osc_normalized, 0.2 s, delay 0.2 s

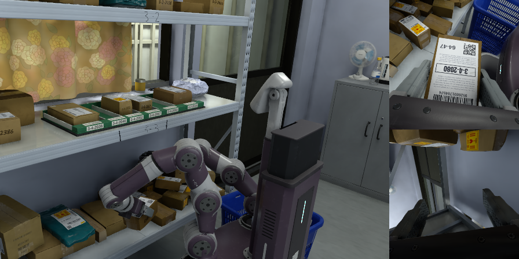R 623 -147 263, 52 -85 -8, 84 53 -12, 94. L 309 237 247, 22 -75 -62, -96 -28 0, 79. Base. Camera -564 1039 956, 60 -74 -31, -76 -64 7

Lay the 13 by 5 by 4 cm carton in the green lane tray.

[-0.005, -0.113, -0.063, 0.283, 0.014, -0.195, -1.00, 0.000, 0.000, 0.000, 0.000, 0.000, 0.000, -0.47, 0.000, 0.000, 0.000]
